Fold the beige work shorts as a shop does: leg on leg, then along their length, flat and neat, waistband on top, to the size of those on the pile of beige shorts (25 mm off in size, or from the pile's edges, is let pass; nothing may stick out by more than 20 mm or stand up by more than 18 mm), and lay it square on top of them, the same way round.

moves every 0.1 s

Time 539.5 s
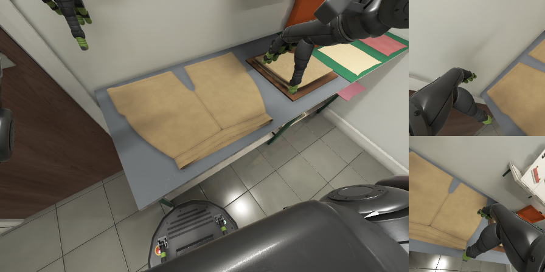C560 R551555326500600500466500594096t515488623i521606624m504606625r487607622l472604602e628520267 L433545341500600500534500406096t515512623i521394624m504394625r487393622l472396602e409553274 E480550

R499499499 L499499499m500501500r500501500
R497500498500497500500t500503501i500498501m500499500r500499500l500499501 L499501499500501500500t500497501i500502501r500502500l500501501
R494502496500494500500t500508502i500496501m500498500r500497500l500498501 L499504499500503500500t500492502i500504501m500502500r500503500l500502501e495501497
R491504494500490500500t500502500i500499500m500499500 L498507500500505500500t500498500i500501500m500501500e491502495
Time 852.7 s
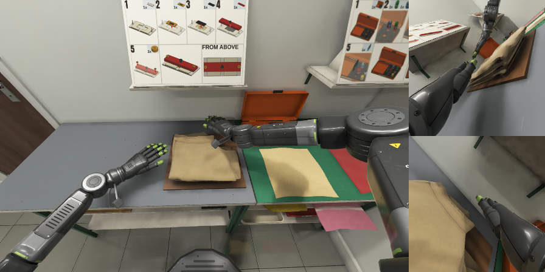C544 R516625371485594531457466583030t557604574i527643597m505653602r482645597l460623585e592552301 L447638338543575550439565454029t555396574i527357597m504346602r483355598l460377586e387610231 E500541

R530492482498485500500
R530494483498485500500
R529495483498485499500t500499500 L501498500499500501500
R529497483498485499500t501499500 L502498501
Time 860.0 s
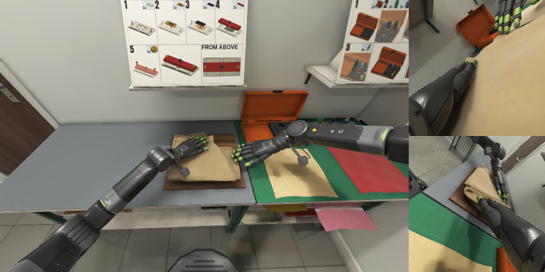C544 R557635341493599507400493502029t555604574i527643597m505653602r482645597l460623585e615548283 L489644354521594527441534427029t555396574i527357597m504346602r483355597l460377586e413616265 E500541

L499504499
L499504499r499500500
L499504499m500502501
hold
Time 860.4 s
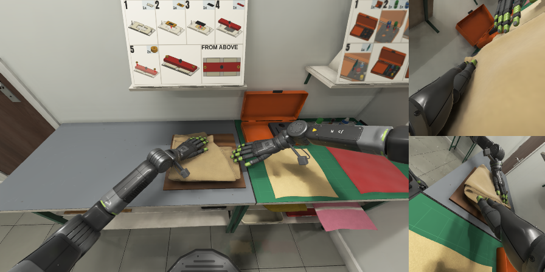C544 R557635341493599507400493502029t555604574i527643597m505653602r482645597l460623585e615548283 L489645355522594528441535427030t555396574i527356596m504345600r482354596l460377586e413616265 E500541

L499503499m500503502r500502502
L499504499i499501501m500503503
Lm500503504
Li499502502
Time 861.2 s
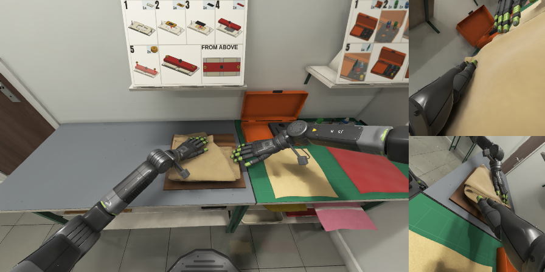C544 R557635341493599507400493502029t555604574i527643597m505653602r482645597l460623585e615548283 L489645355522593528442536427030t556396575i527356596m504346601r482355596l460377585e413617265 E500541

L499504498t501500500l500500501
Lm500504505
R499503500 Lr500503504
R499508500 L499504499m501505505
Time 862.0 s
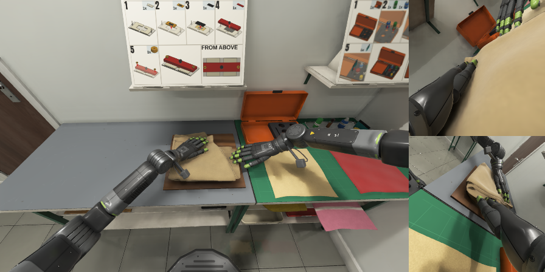C544 R557639342491599508400491502032t555604574i527645595m504657598r482646597l460623585e615551284 L489645355522593529442537427030t556396574i527356597m504346601r482355597l460377585e413617265 E500541

R499506499m500496505 Lt499500500
Ri499498502m500495507r500499501 Lm501505506
Ri499497503m500494507
R499505499m500493508
Ri500497503m500493508r500499501 L499505499497500502500
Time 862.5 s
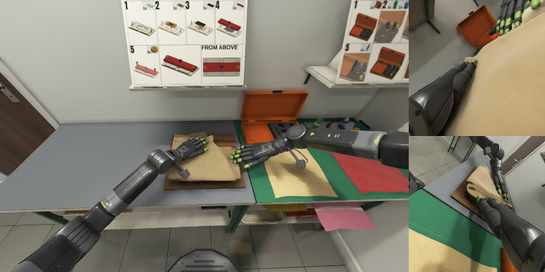C544 R556640342490599508401490502032t555604574i526644595m504656598r482645597l460623585e615552284 L489645355522593529442537427030t556396574i527356597m504346602r482355597l460377585e413617265 E500541

R500506499i500497503m501492509 Lt500499500
Ri500497503m501492509
Ri500497504m501491510
hold
Rm501490511 Lm501506506
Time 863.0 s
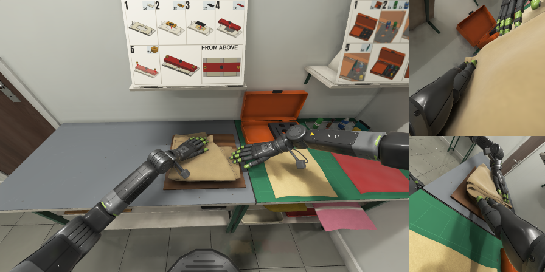C544 R556640342489599508401489502031t555604574i527644596m504656599r482645597l460623585e615553284 L489645355522593529442537427029t556396574i527356597m504346602r482355597l460377585e413617265 E500541

R500507500i500497504
R500507502m501489511 Li500503503
R499506503m501489512 Lr501503503
R499506503m501488512 L498506499t499500501
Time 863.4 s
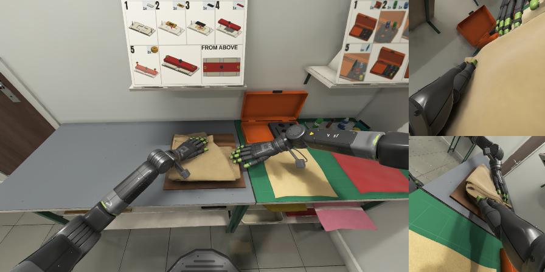C544 R556639343489599508401489502031t555604574i528644597m506655600r482645598l460623585e615553285 L489645355522593529442537427029t556396574i527357597m504347602r482355598l460377585e413617265 E500541

R499506504m500488512
R498507505i498497503m498488512
R498507506i498497503m497488512 Lt501501500i500502502
R498507506 Lm502506506
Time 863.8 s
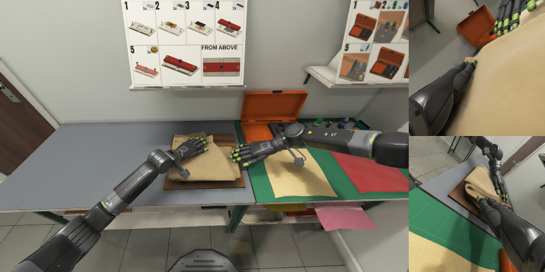C544 R555639344488599508401488501030t555604574i528643597m508654601r482645598l460623585e614554286 L489645355522593529442536427029t555396575i527357597m504347602r482355597l460377585e413617265 E500541

R498506507m494488512 Lt501500500
R498506507
R498506507i497498502m493488513
R499507506m492488513 Lt499500500
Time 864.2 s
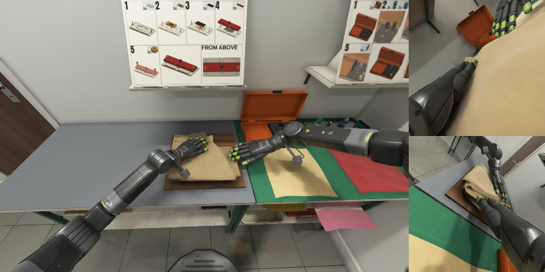C544 R554639346488599508401488500029t555604574i527643598m508654601r482645598l460623585e612554287 L489645355522593529442536427029t556396574i527357597m505347602r482355597l460377585e413617265 E500541

R499507506
R499506505m492487513 Lm501506507
Ri498499501m492487513
hold
Rm492487512 Lr500503503
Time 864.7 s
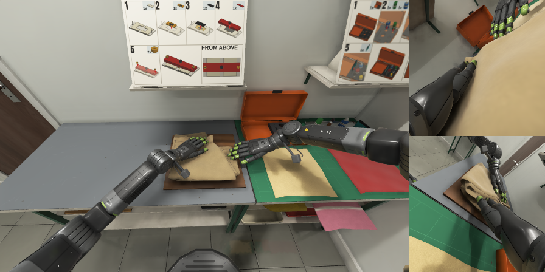C544 R554639347489599508401488500029t555604574i526643598m506654602r482645598l460623585e612554288 L489645355522593529442536427029t555396574i527357597m504346602r483355597l460377585e413617265 E500541

Ri499499501m492486512
hold
Ri500500501m492486512
hold
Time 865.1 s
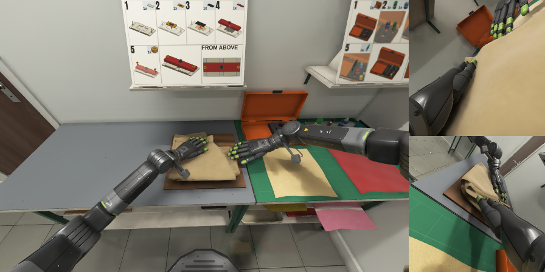C544 R554639347489599508401489500030t555604574i526643597m505654601r482645598l460623585e612554288 L489645355522593529442536427030t555396574i527357597m504346602r483355597l460377585e413617265 E500541

R501507504i500500501
R501507505i501500500 Li500501503
R501507506i501501498m492486513
R500506507 Lr500502503
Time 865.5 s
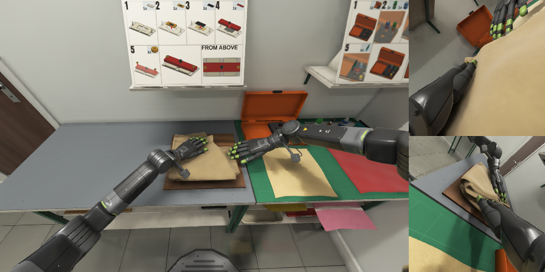C544 R554639348489599508401489500030t555604574i526643597m505653601r482645598l460623585e611555289 L489645355522593529442536427030t555396574i527356597m504346602r482355597l460377585e413617265 E500541

R500506507
R500507508i500501498
R500507508m492487513
R500507508 Lt499500500
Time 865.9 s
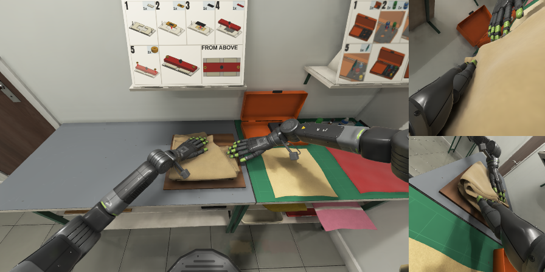C544 R553639350489599508401489500029t555604574i526643598m505654602r482645598l460623585e610555290 L489645355522593529442537427030t555396574i527356597m504346602r482355598l460377585e413617265 E500541

R500507508i501501497 Lm501507507
R500506508i501502496m491486513 Lt498499500
R500506508i501503494 Lt497499500
R500507507i501504493 Li501502502r500503502
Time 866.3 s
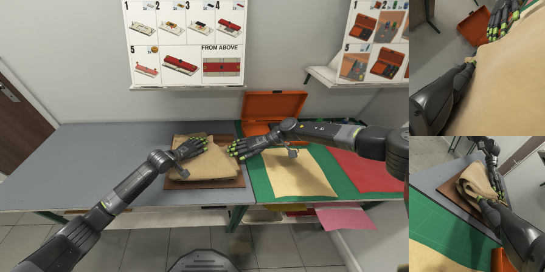C544 R553639352489599508401489500030t555604574i527644597m503654602r482645598l460623585e608556291 L489645355522593529442537427029t552395574i527357597m504347602r482355598l460377585e413617265 E500541

R500507506i500505491
R500506505i500505490
Ri500503494m494486513 L499506499t501500500i501501501r500502502
Ri500498502 Lt502500500
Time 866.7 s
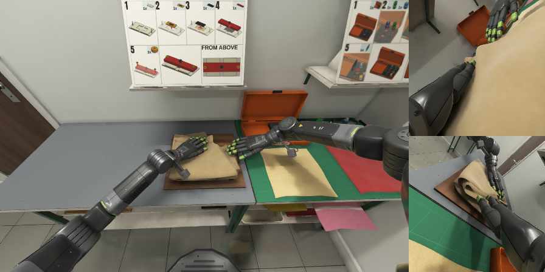C544 R553639353489599508401489500032t555604574i527648589m503654602r482645598l460623585e607556291 L489645355522593529442537427028t552395574i527357597m504347602r482356597l460377585e413617265 E500541

Ri499495507 Lt502501500
Lt503501500
hold
R501503502i500499502m494486513 L499502499t502501500i500502502r500502503
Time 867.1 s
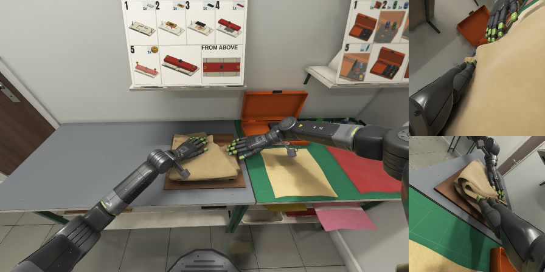C544 R553639353489599508401489500030t555604574i527644596m503653602r482645598l460623585e607556291 L489645355522593529442536427029t555396574i527356597m504347602r482355597l460377585e413617265 E500541

R501498502499502494500 L499497499497500502500
R501494502m495486512 L499492499497500502500t500501500i500502501
R501490501 L499488500497500502500t500500501
R501488500499502495500m497490508 L499485500t499499500i500499499m500504504r500500501
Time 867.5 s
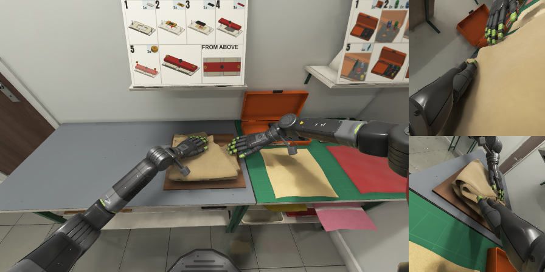C544 R553636353492599508400492501025t555604574i527643597m500645610r482645598l460623585e608553291 L489642354520594526442533426026t555396575i527359598m505351607r483357600l460377585e413616266 E500541

R502485500m499494505 L499482499498500501500m500501501r500498498
R501485499m501498502 L500483499t501500500m499498498
R500487498500501498500m502505496 L500485499t501500500m499495495
R500490496m504510491 L501489498m499495495r500501500
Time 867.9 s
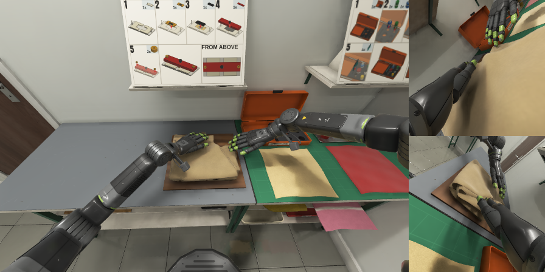C544 R553631353496600508400495502025t555604574i527643597m501644611r482644598l460623585e608548290 L489636354520595525441532426028t556396574i527357597m504349604r483358601l460377585e413614268 E500541

R501493493501501498500m504510491 L502491498501500499500t501500500r500501500
R502494490501500497500m503507493e509495491 L503491497501501499500r500501500
R503494488502500497500e510496491 L505490497502501498500r499495494
R503494487502500497500e511495489 L505489497
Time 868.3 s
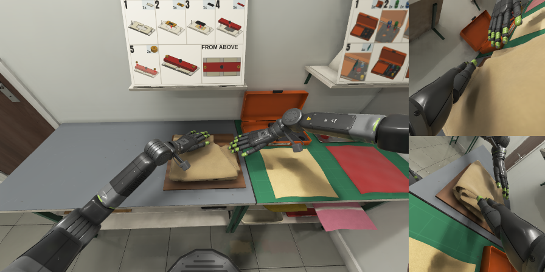C544 R555629349499599510400499503029t555604574i527643597m504653602r482644598l460623585e611546287 L490632353522594526441534427029t557396574i527357597m504347602r483360603l460377585e413614268 E500541

R503493486502501497500e511494489 L505489496502501498500t499500500
R503494486502501497500e511494488 L505488496
R503494487502501497500e510495489 L505489497502502499500
R502494488502500497500e508496491 L504490498502501499500r500501500
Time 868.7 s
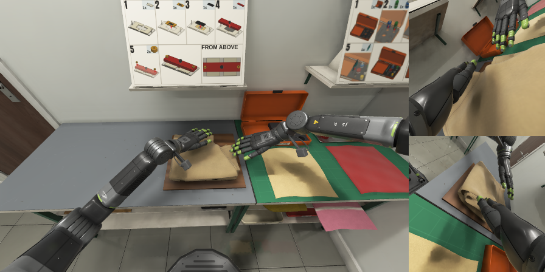C544 R556626344503599513400503504029t555604574i527643597m504653602r482644598l460623585e615543283 L493628352524593528441537429029t555396574i527357597m504347602r482358601l460377585e413614269 E500541

R501495490502500498500e507498492 L503492497501501499500
R501496494e505499494 Lr500497496
R500498497
hold
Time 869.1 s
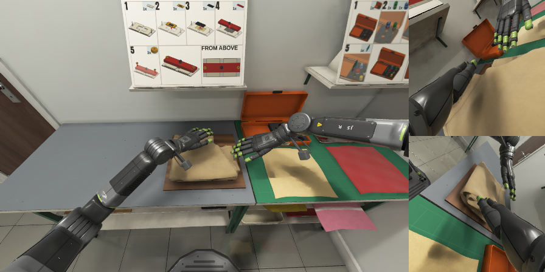C544 R557626342505599515400504504029t555604574i527643597m504653602r482644598l460623585e618543280 L493627352524593529440538429029t556396574i527357597m504347602r483359602l460377585e413614269 E500541

hold
hold
L504496501501500499500
L508493502
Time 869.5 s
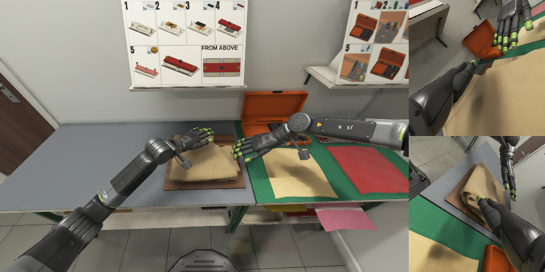C544 R557626342505599514400504504029t555604574i527643597m504653602r482644598l460623585e618543280 L494626353525592529441538429029t556396574i527357597m504347602r483358602l460377585e414614269 E500541

L512490503501500499500
L514490503501500499500
L516489503502500499500
L515488504502500499500
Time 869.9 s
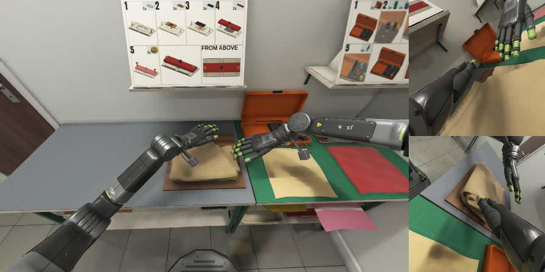C544 R557626342505599514400504504029t555604574i527643597m504653602r482644598l460623585e617543280 L500623354526592531441540430029t556396574i527357597m504347602r483358602l460377585e418614272 E500541

L515488504
L514489504501500499500
L513490503502500499500
L510492502
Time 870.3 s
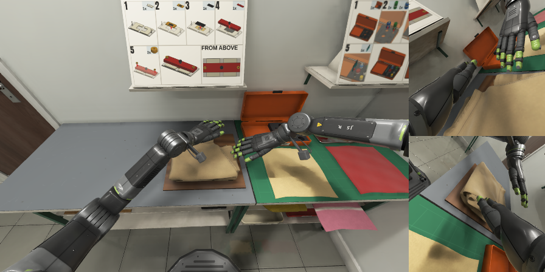C544 R557626342504599514400504504029t555604574i527643597m504653602r482644598l460623585e617543280 L506619356527591532442542431029t556396574i527357597m504347602r483358602l460377585e423613275 E500541

L505495501501500499500
L501497500
hold
hold
Lt501501501i499503504m500501501
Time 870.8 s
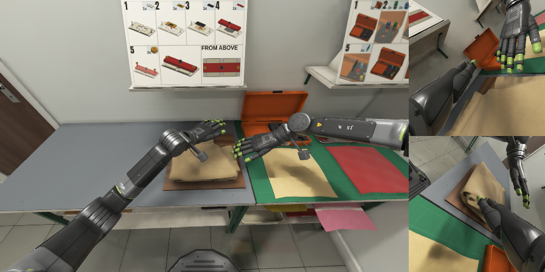C544 R557626342505599514400504504029t555604574i527643597m504653602r482644598l460623585e617543280 L507618357528590533442543431029t556396574i527357597m504347602r483358602l460377585e425613276 E500541

Lt502509507i494520518m499523517r500505504l500501501
Lt497522512i490552530m499570521r502547519l502522515
Lt487535512i492581524m501600489r505589500l510563514
Lt474543503i497573509m503580458r507590461l516579484
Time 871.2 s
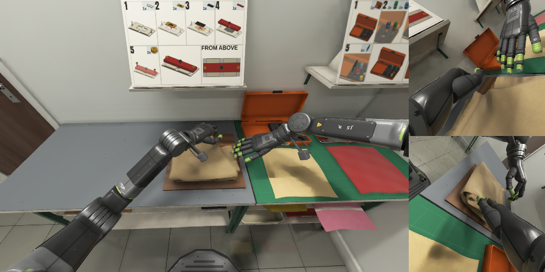C544 R557626342504599514400504504029t555604574i527643597m504653602r482644598l460623585e617543280 L507618356528590533442543431000t547422587i516422629m505437612r486431616l467422604e425613276 E500541

Lt472539497i500545498m502539452r506551445l513557461
Li501515497l509522465
Lt490511497i500504499m500501492l504503485
Lt494503495i500502499m500500498r500500497l502500494
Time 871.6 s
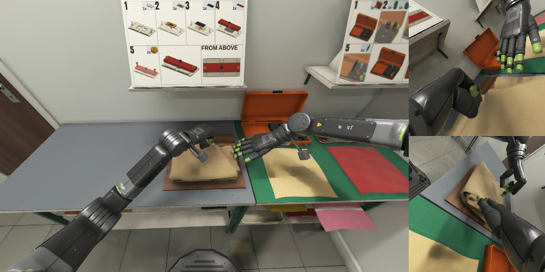C544 R557626342504599514400504504029t555604574i527643597m504653602r482644598l460623585e617543280 L507618356528590533442543431000t523455584i517450625m506456575r490460567l478462564e425613276 E500541

R499499498 L502499499l501500496
R499500497 L506499499t499501498l500499497
R499501496501500500500 L511499500499500501500t499501499i500501500
R499501496501499501500 L513499500i500500501
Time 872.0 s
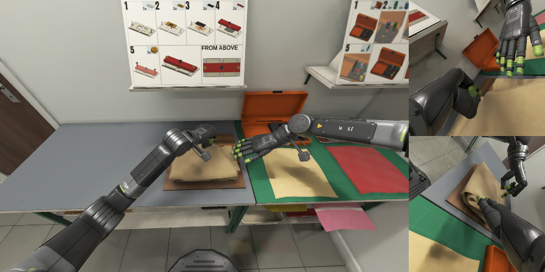C544 R557627341504599515400504504029t555604574i527643597m504653602r482644598l460623585e618543280 L510618357527591532441542431000t522456581i517452625m506456574r490460566l478461560e427613277 E500541

R498502495501499501500 L515498500499500501500i500501500
R498502494501499501500 L516499500
R498502494501499501500 L516499500499500501500
R498501494 L515500500499500501500i500499500
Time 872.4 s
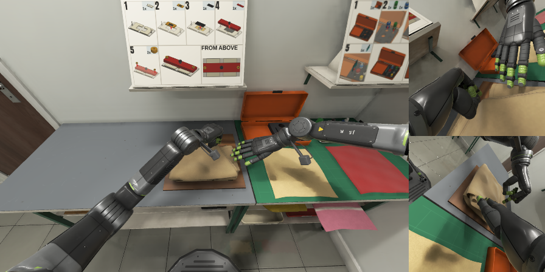C544 R556628340502599516400502502029t555604574i527643597m504653602r482644598l460623585e619544279 L517618357526592530441540430000t521456580i517453624m506456574r490460566l478461560e432613279 E500541

R498501495501500501500 L514499500499500501500
R498501496501500501500 L513499500499500501500
R498502496 L512500500499500501500i500498501
R499502497 L510501500499500501500i500498501
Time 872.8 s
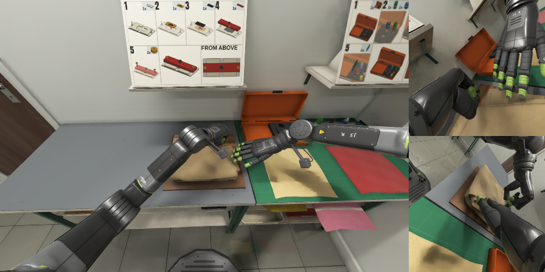C544 R556629338501599517400501502029t555604574i527643597m504653602r482644598l460623585e620545278 L522619357524593529440538429000t521456580i518454624m506456574r490460566l478461560e438612281 E500541

R499503498 L508502499
R499504499 L507504499
R499505500 L506508499
R499505500 L505511499
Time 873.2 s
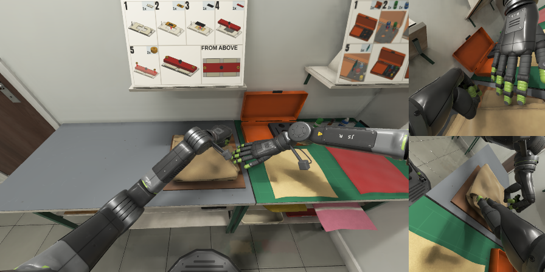C544 R556631338501599517400501502029t555604574i527643597m504653602r482644598l460623585e619546278 L525621358524593528440537429000t521456580i518452624m506456574r490460566l478461560e440612281 E500541

R499505499 L504513499
R499505499 L503514499
R499505499 L501513499
R499503499 L500511499
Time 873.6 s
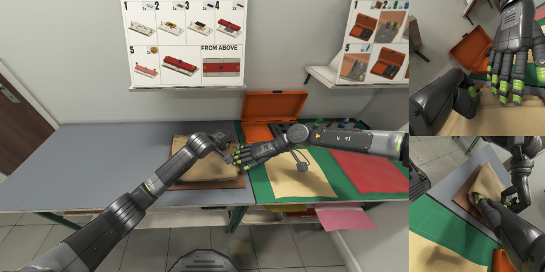C544 R556634338501599517400501502029t555604574i527643597m504653602r482644598l460623585e619547279 L527627357524593529440537429000t521456580i518452624m506456574r490460566l478461560e442614280 E500541

R499502499 L500508500
hold
L499500499
hold
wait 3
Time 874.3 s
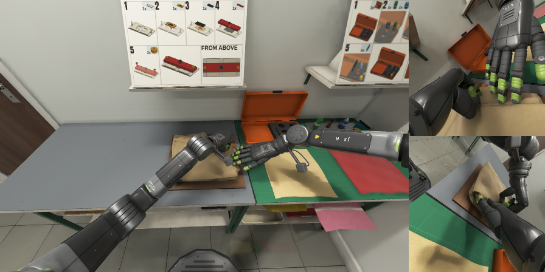C544 R556634338501599517400501502029t555604574i527643597m504653602r482644598l460623585e619548279 L527629358524593529440537429000t521456580i518452625m506456574r490460566l478461560e442614279 E500541

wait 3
L499499499
L499501499
L499503499
L499504499
L499504499
